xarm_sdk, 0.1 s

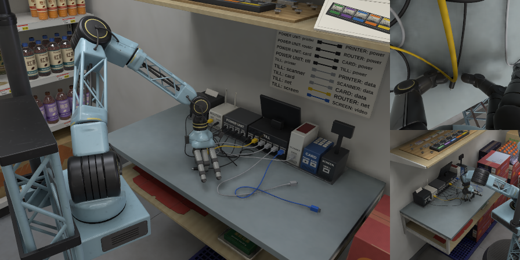R 533 155 8, -5 -19 -98, -26 -94 20, 24, tips 0 -24 157, 30 125 156, 0 23 160, -30 124 157. Base. Camera -126 -818 851, 47 73 -49, 85 -53 2
arm.set_servo_cartesian([533.3, 155.0, 7.8, 168.5, -0.3, -15.4])
arm.set_gripper_position(134)
arm.move_thumb(0.0, -24.4, 157.1)
arm.move_index(30.3, 124.9, 156.5)
arm.move_middle(0.0, 23.0, 159.6)
arm.move_ring(-30.3, 124.5, 157.1)
base.move(0.0, 0.0, 0.0)

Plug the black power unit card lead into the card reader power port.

arm.set_servo_cartesian([533.4, 154.2, 5.5, 167.8, -0.3, -15.4])
arm.set_gripper_position(92)
arm.move_thumb(0.0, -20.5, 158.0)
arm.move_index(30.3, 124.7, 157.0)
arm.move_middle(0.0, 19.1, 160.6)
arm.move_ring(-30.3, 124.5, 157.0)
